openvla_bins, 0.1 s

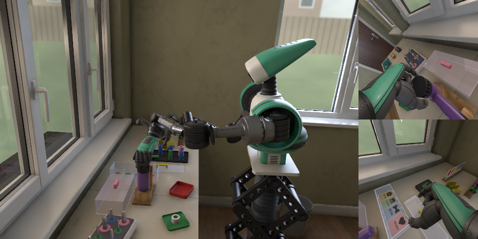R -110 132 1568, -47 88 2, -52 -29 80, 42, tips 15 8 124, 15 85 125, 6 44 74, -10 40 66, -21 39 59. L -167 210 1305, -4 95 32, 46 -26 85, 46, tips 14 -6 124, 14 -89 125, 6 -44 67, -10 -41 60, -21 -39 54. Base. Camera 1563, 4 -95 -32

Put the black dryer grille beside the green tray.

128 128 128 128 128 128 110 128 128 128 128 128 128 128 128 128 128 128 128 128 128 128 128 128 128 127 169 141 125 128 128 128 128 128 128 128 128 129 128 127 130 128 128 128 128 128 128
